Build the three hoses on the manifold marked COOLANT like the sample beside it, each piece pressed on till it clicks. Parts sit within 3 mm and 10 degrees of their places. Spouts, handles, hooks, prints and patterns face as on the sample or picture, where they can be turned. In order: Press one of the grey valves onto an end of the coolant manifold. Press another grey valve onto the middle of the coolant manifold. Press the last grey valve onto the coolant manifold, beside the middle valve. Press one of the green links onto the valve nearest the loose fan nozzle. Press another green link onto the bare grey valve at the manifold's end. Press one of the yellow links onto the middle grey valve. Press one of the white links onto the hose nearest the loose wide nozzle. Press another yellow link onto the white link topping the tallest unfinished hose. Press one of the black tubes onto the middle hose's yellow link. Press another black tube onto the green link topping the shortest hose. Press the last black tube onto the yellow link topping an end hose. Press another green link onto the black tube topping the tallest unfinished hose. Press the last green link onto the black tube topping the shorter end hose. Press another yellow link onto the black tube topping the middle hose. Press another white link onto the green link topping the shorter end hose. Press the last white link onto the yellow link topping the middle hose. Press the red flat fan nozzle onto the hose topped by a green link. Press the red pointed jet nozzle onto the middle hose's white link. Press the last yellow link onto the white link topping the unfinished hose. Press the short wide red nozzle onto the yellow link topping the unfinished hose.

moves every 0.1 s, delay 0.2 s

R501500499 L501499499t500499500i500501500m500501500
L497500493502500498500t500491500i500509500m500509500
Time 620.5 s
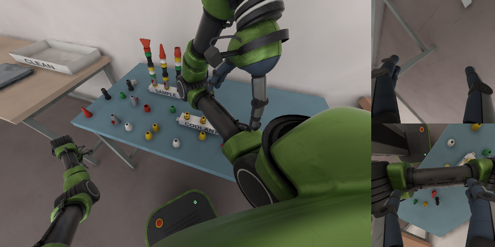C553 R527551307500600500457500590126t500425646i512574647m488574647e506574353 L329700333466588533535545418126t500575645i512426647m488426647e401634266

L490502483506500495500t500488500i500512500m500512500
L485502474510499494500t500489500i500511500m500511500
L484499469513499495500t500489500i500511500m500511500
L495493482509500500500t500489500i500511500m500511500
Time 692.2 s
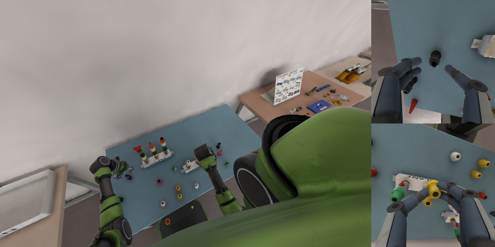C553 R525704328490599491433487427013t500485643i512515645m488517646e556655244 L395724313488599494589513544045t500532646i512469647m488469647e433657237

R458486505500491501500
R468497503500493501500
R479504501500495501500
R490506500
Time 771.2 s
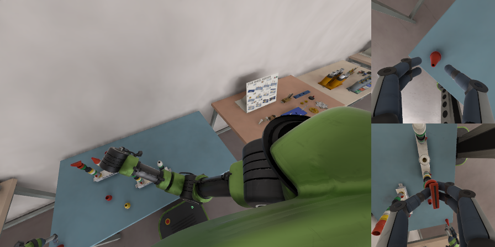C553 R426671304506599488543486411005t500490643i512512646m488511646e507650277 L323728219495599488540513591045t500532645i512469646m488469647e403649217

hold
hold
hold
hold
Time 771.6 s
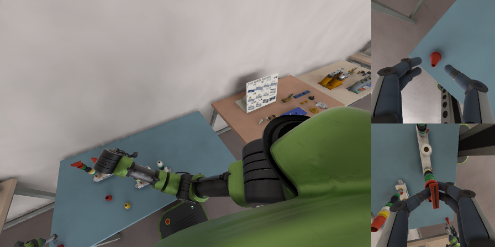C553 R423672304506599488544487411005t500489643i512511646m488511646e505649277 L323728219495599488540513591045t500532645i512469646m488469647e403649217

hold
hold
L502498500
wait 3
R502504501498499499500t500534477i500467480
R503509502496499499500
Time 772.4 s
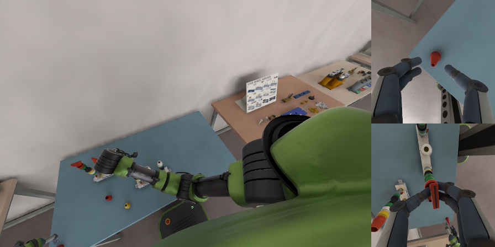C553 R423672304506599488544487411005t500489643i512511646m488511646e505650277 L323728219495599488540513591045t500532645i512469646m488469647e403649217

R503513502
R502514501498500500500
R501515500
R501516500
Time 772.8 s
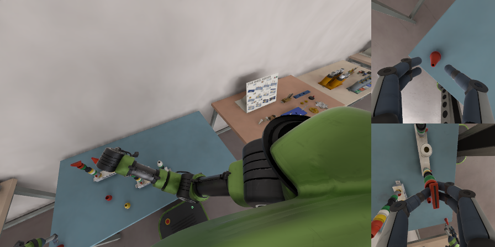C553 R423676304507599484544483412005t500489643i512511646m488511646e506650278 L323728219495599488540513591045t500532645i512469646m488469647e403649217

R500517500
R500520500
R501520500t500535474i500469482m500468482
R502517500
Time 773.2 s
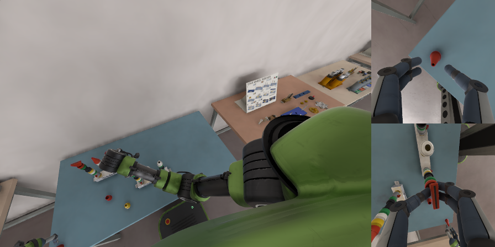C553 R422680305506599484544483412004t500490643i512512645m488511646e506650279 L323728220495599488540513591045t500532645i512469646m488469647e402649218

R503513500
R503508500
R503502500
R503497499
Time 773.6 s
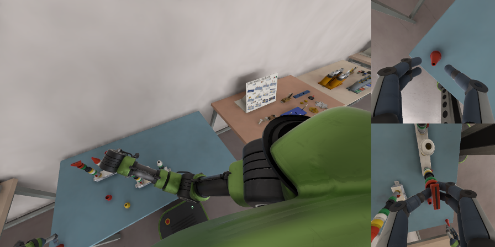C553 R421681305506599484544483412004t500491642i512513645m488512646e505650279 L323728220495599488540513591045t500532645i512469646m488469647e402649218

R503496499
hold
hold
hold
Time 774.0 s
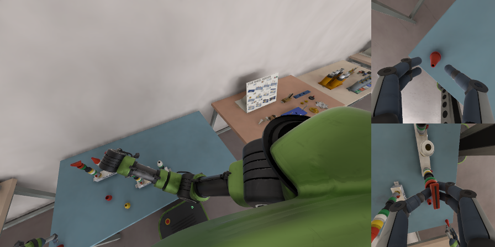C553 R423680305507598484544482412005t500490642i512512645m488512646e506650278 L323728219495599488540513591045t500532645i512469646m488469647e403649217

hold
R501499500500500500500t500527483i500475488m500475487 L502514500t500496500i500504500m500504500
R501498500t500510496i500491497m500491497 L502528500t500489500i500512500m500512500
R501489500t500499500i500501500m500501500 L502535500t500488500
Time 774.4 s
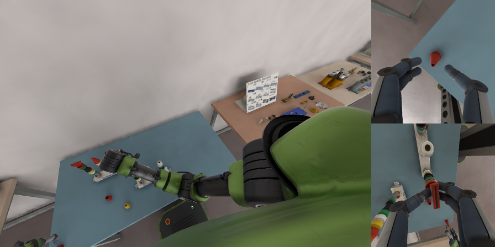C553 R423680305507598484544483412005t500490642i512512646m488512646e506650278 L323730219495599488540513591042t500530645i512471646m488471647e403649217

R502478500t500498500i500502500m500502500 L502531500t500489500i500512500m500512500
R510468504t500498499i500503499m500503499 L502519500t500490497i500508498m500508498
R522468509501499500500t500497499i500504499m500503499 Lt500498500i500502500m500503500
R538482515501498500500t500486501i500513500m500514500 Lt500492497i500506498m500507498
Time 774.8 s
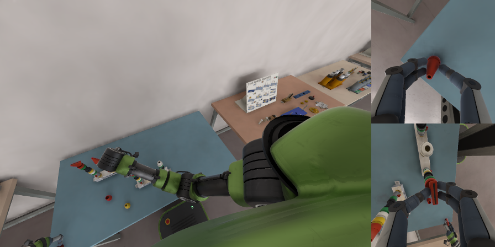C553 R424673305507599484544483412011t500487643i512515646m488515646e505649278 L324740220495599488540513591017t500517644i512483646m488483646e398646217

R550499521501498500500t500483502i500515501m500516501 L502498500t500482493i500514495m500515495
R556511524501497500500t500486502 L503489502t500472485i500523490m500524489
R558516525t500492501 L506478505t500473485i500523490m500524489
R558517524501497500500t500496501 L516468514t500475487i500521491m500523490
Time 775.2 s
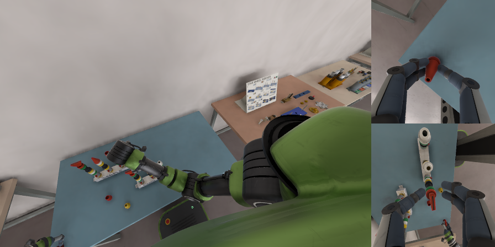C553 R438671312507599485546484413039t500472644i512528646m488529647e515653279 L324739220495599488540513591014t500515644i512485646m488484646e398646217

R558517524m500501500 L527463523501499500500t500477489i500520492m500522491
R558518524501497500500 L537461532t500478490i500519492m500521491
R558520524 L542461536t500479490i500518492
R555525523502497500500 L545462538500499500500t500480491i500517493m500520492
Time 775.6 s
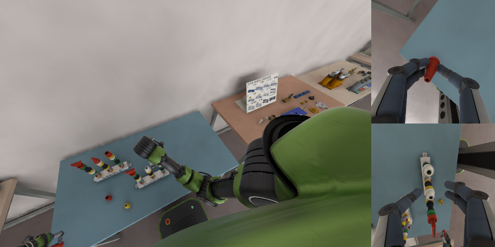C553 R458677321507599486549485414045t500468645i512530646m488531647e531658276 L331728227495599488540513591013t500515644i512485646m488484646e412653219

R551530521 L545463538t500481491m500519492
R541534517502498500500 L546463538i500516493m500518492
R531535512501498500500 L546462537t500482492m500518493
R518530507 L546462536i500516494
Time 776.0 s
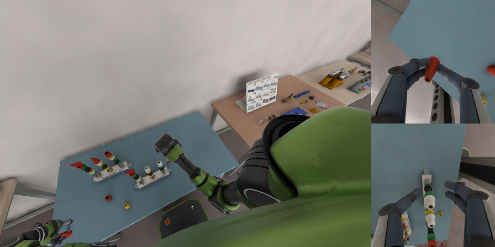C553 R475687328507599488551486415045t500468645i512530646m488531647e543659269 L345715240494599488539513591014t500515644i512485646m488484646e428657222

R510524503 L544464533
R504514501501499500500 L531475523
L516487511
R501501500
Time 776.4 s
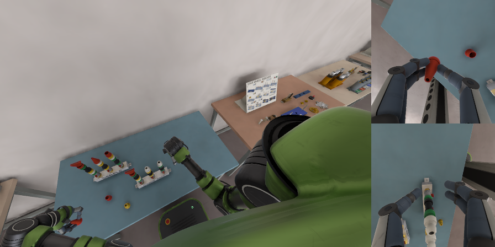C553 R480697330507599488553486416045t500468645i512530646m488531647e547659265 L360703252494599488539513591014t500515644i512485646m488484646e439659222

Lt500483493i500515494m500517493
hold
hold
Lt500483493i500514494
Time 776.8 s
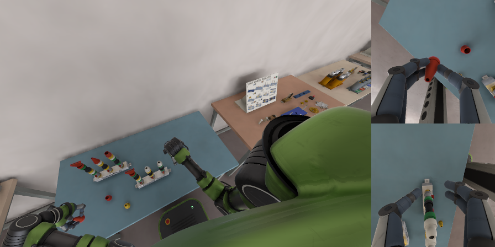C553 R480697330508599489553487416045t500468645i512530646m488531647e547659265 L361702253495599488539513591014t500515644i512485646m488484646e440659222

L502493500
L504482501
L510469505501500501500
L519460511502500502500
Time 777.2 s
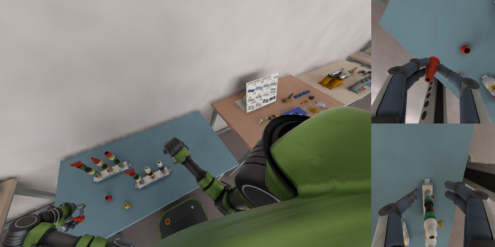C553 R480697330508599489553487416045t500468645i512530646m488531647e547659265 L361700253495599488539513591014t500516644i512485646m488484646e439659222

L531458519502500503500
L542461526502501502500
L549467531
L553473534500503499500
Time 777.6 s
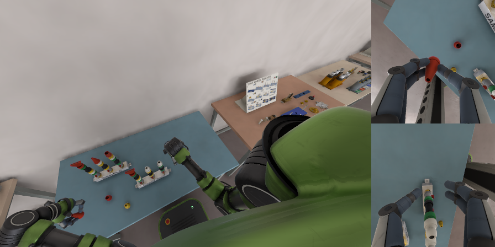C553 R480697330508599489553487416045t500468645i512530646m488531647e547659265 L372684260491599490539512591014t500516644i512485646m488484646e444659221

L554476535499503498500
L555478536499504497500
L554478536499504497500
L554477536499503498500
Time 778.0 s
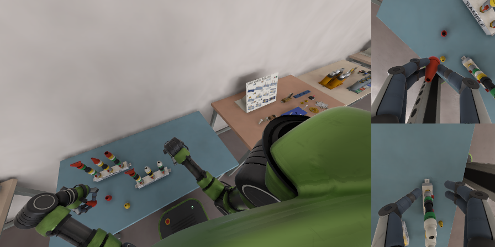C553 R480697330508599489553487416045t500468645i512530646m488531647e547659265 L388677271492599490542513590014t500516644i512485646m488484646e448659217

L553476537499502498500
L553476538500502499500
L552477539
L552477540
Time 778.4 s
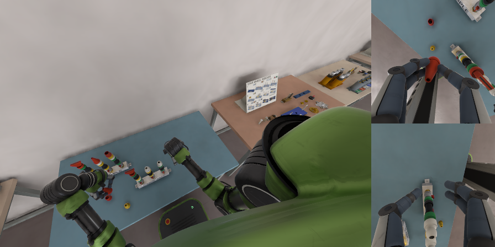C553 R480697330508599489553487416045t500468645i512530646m488531647e547659265 L407669284493599488545514588014t500516644i512485646m488484646e446659218

L552481541500501499500
L552486543
L550499544500502499500t500484493
L546515543
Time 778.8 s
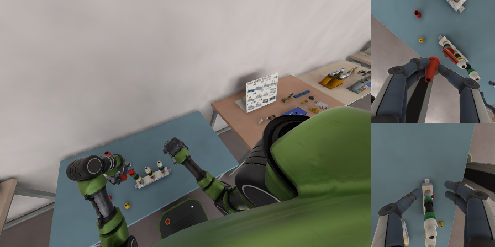C553 R480697330508599489553487416045t500468645i512530646m488531647e547659265 L425662298493599488546514587014t500516644i512485646m488484646e442659226

L537529536
L526538525
L515538514
L507533506
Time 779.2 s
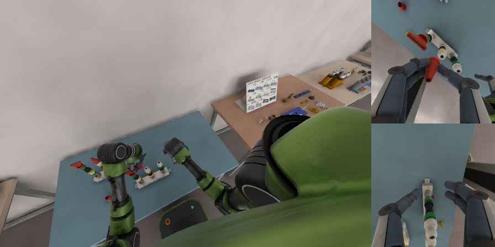C553 R480697330507599489553487416045t500468645i512530646m488531647e547659265 L439671312494599487548514587014t500516644i512485646m488484646e443658230

L502522502
L501512500
L500504500
hold
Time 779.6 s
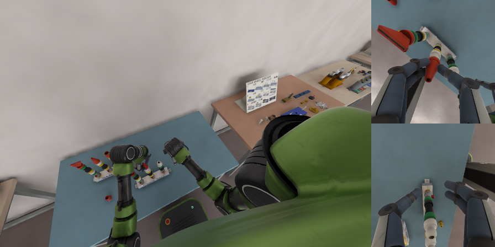C553 R480697330507599489553487416045t500468645i512530646m488531647e547659265 L440679313494599488548514587014t500516644i512485646m488484646e444659227

hold
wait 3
L500500498
hold
hold
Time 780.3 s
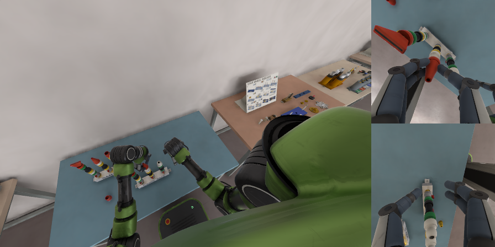C553 R480697330507599489553487416045t500468645i512530646m488531647e547659265 L440679313494599488548513587014t500516644i512485646m488484646e444659227

hold
L500503498501501500500t500474486i500523489m500525487
L500507498t500464477i500530483m500533481
L500511498501500500500t500464476i500531483m500533481
L500513499
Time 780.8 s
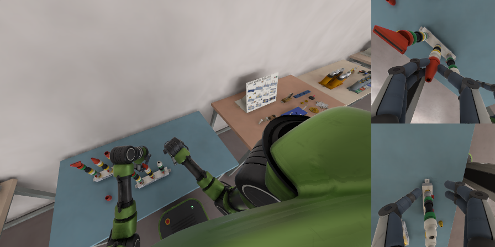C553 R480697330507599489553487416045t500468645i512530646m488531647e547659265 L440680313494599489548513587013t500515644i512485646m488484646e444659226

L500515499m500534481
L501516500t500465478
L501518499
L501520499
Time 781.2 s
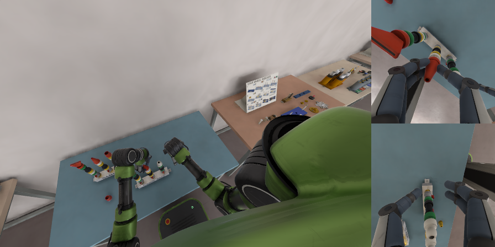C553 R480697330507599489553487416045t500468645i512530646m488531647e547659265 L440685313494599489548512587012t500514643i512485646m488484646e444659224

L500520499t500464476m500533483
L500518499
L499514498
L499509498
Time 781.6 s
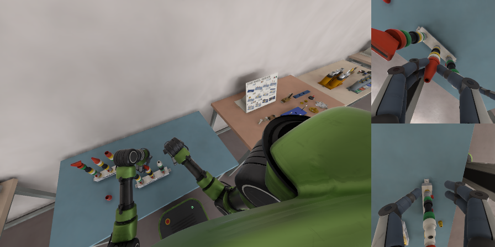C553 R479697331507599489553487416045t500468645i512530646m488531647e546659266 L440687315493599490548512587013t500513642i512484646m488483646e443659225

L499503498
L500498498500500499500
L500497498
hold
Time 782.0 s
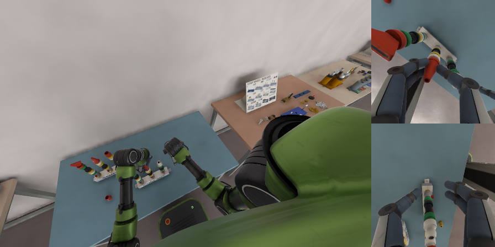C553 R480697330507599489553487416045t500468645i512530646m488531647e547659265 L440686313494599489548513587012t500513642i512484646m488483646e444659224

hold
hold
hold
Lt500472483i500525488m500526488
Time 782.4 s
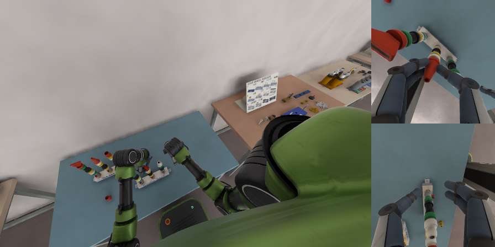C553 R480697330507599489553487416045t500468645i512530646m488531647e547659265 L440686313494599489548512587012t500513642i512485646m488483646e444659223

Lt500490496i500509497m500509497
L501488499t500501500i500499500m500499500
L501476499t500502500i500498500m500498500
L499459498t500503500i500496500m500497500
R500498498 L497450494t500505500i500494500m500495500
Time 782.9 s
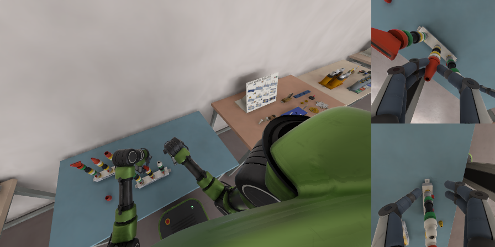C553 R480697330508599489553487416045t500468645i512530646m488531647e547659265 L440683313494599490548512587014t500515643i512484646m488482646e444659224

R500488497 L488448484500499500500t500513502i500487501m500488501
R498477494500499500500 L479453472499498500500t500513502m500489500
R493466484500498500500 L469469460499497500500t500511502
R487462471500497500500 L463486452499497500500t500506501i500496500
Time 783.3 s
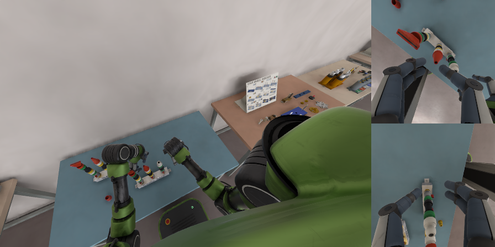C553 R479694329507599489553487416045t500468645i512530646m488531647e547659265 L436666308494599490547512587035t500526644i512473646m488473647e443658229

R479468456500496500500 L460504448499497500500
R474478447500495500500 L460514448499497501500
R469491442499494500500 L461521449499496501500t500501500i500499500
R466500442499494500500 L461525451500496501500
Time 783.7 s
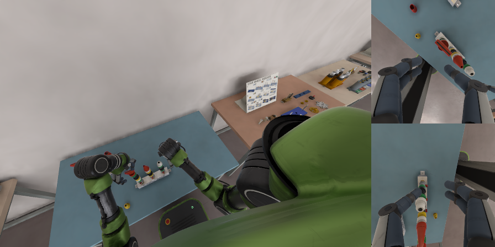C553 R472682315508599490558487419045t500468645i512530646m488531647e546659267 L422665290495599489544512589045t500531645i512470647m488469646e445659219

R463507443499493501500 L461527453500495501500
R461510445500493501500 L461528454500495501500
R458510448500492501500 L461529454499494501500
R454509451499492500500 L461529454499494501500
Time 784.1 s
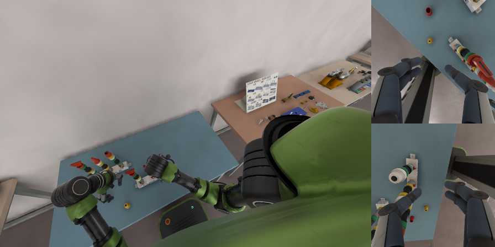C553 R460684297509599491564487424045t500468645i512530646m488531647e544659268 L409673276495599489539512591045t500532645i512469647m488469646e454658209

R450508455499491500500 L460530454499494501500
R447507458499491500500 L460531455499494501500
R443505463499490501500 L460532456499493501500
R441505468499490501500 L460531456499493501500
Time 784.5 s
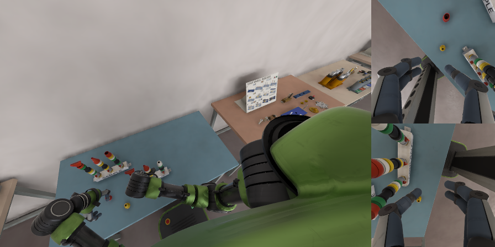C553 R443687281510599491571487431045t500468645i512530646m488531647e531658269 L395684260496599489532512594045t500532645i512469647m488469646e462657211

R439507474500489501500 L459531457500492501500
R438512480500488501500 L458531457499492501500
R440520486500488501500 L457531458499491501500
R444529491500488501500 L457530458499491501500
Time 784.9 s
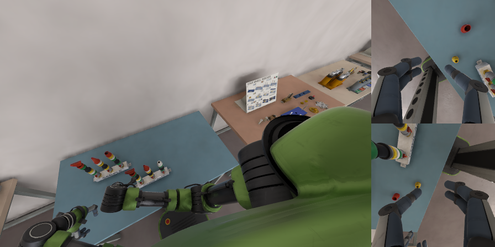C553 R419691271511599493581487443045t500468645i512530646m488531647e513654267 L379696243497599488522512597045t500532645i512469647m488469646e461657217

R456542495500487501500 L456530459499490501500
R469553497499486502500 L457528460499490501500
R484562499499485502500 L461526464499491501500
R494565500500485502500 L466522469499492501500
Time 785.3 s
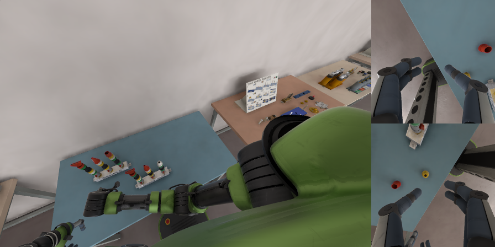C553 R405703269513599494588486454045t500468645i512530646m488531647e500648267 L366706231498599488511512599045t500532645i512469647m488469646e451659221

R500561501500487501500 L475518477500494501500
R502553501500488501500 L483514485500495500500
R502540501500491501500 L492509492
R502529501500493501500
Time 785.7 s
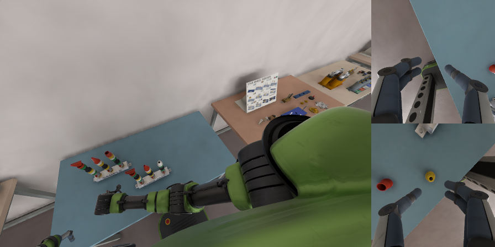C553 R403726269513599496595486471045t500468645i512530646m488531647e496645267 L355713221500599488503512599045t500532645i512469647m488469646e441659220

R502516501 L500500499
hold
hold
hold
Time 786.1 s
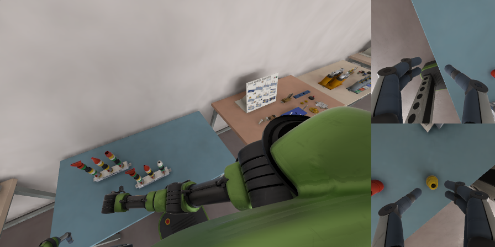C553 R403732269513599497596487476045t500468645i512530646m488531647e494644268 L354714221500599487502513599045t500532645i512469647m488469646e440659220

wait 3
L502499500
hold
hold
L502499500
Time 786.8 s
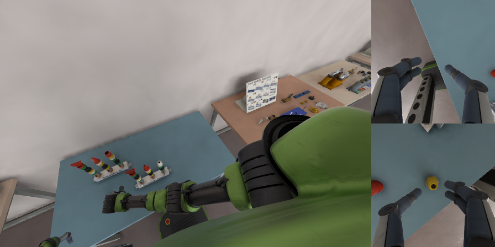C553 R403732269513599497596487476045t500468645i512530646m488531647e494644268 L354714221500599487502513599045t500532645i512469647m488469646e440659220

hold
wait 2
R501509499t500508500i500492500m500491500
R502519499t500512500i500489500m500488500
R502523499t500512500i500489500m500488500
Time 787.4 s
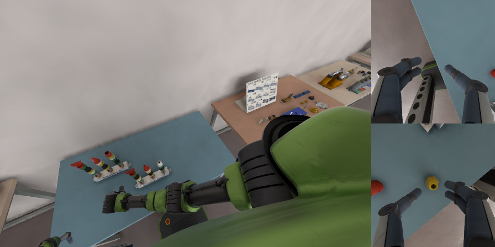C553 R403733269513599497596487476043t500470645i512529646m488530647e494644268 L354714221500599487502513599045t500532645i512469647m488469646e440659220

R502520500500499500500t500504499i500497500m500497499
R501512500t500517493i500486496m500486495
Rt500504500i500496500m500496500
Rt500514495i500489497m500488497
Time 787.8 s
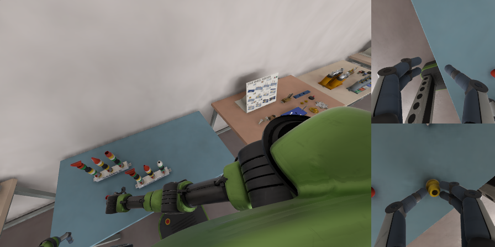C553 R403740269513599497596487476020t500482644i512519646m488518646e489641268 L355714221500599487502513599045t500532645i512469647m488469646e441659220

R502498500t500527486i500479491m500477491
R502490500t500535477i500471485m500469484
R501478500500501501500t500530481i500474487m500473486
R501462499500502501500t500528484i500474488m500473487
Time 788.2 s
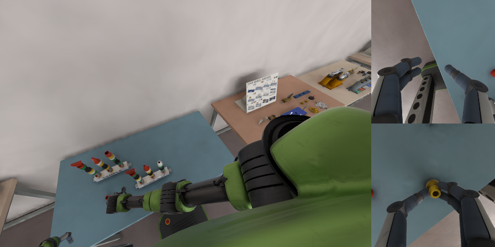C553 R403740269513599497596487476013t500486643i512516646m488517646e489641268 L355714221500599487502513599045t500532645i512469647m488469646e440659220

R502453499500503500500t500527485i500475488
R502462499500503500500
Rt500526486i500475489m500474488
Ri500476489
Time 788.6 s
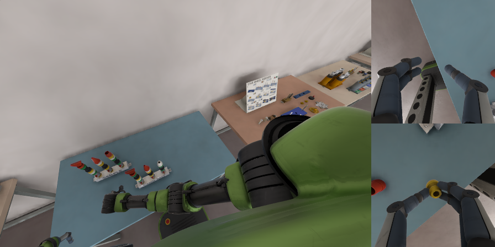C553 R403726269512599496596488473013t500486642i512516646m488516646e497646268 L354714221500599487502513599045t500532645i512469647m488469646e440659220

hold
hold
R501488500
R502475500500501500500t500525487
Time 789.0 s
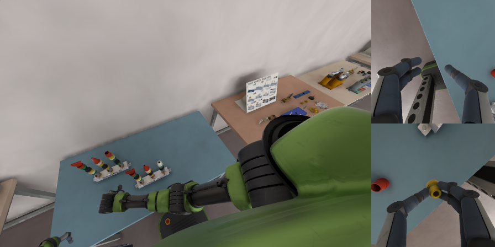C553 R403725269512599496595487473013t500486643i512516646m488516646e497646268 L354714221500599487502513599045t500532645i512469647m488469646e440659220

R502460500500503499500
R503450500500504499500
R507443500500505499500
R514441502500506499500
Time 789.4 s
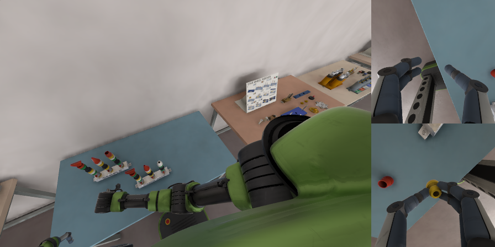C553 R403713269512599496595487470013t500486643i512516646m488516646e499647268 L354714221500599487502513599045t500532645i512469647m488469646e440659220

R525444505500507499500
R535449508500507499500
R545456513499508499500
R550462517499509499500
